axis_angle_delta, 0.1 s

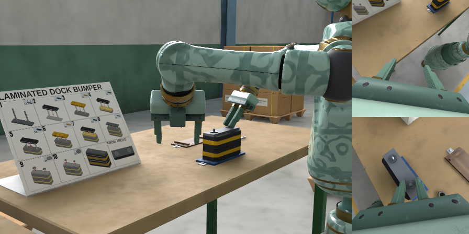R 440 -92 116, 37 44 -82, 76 -64 0, 26. L 373 495 193, 23 -52 -82, -91 -41 -1, 72. Base. Camera -14 1343 403, 41 -89 -17, -91 -42 0

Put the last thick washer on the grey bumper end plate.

right position: 0.0 0.0 0.1; gripper: 4.2
left position: 0.0 0.0 0.0
base: 0.0 0.0 0.0
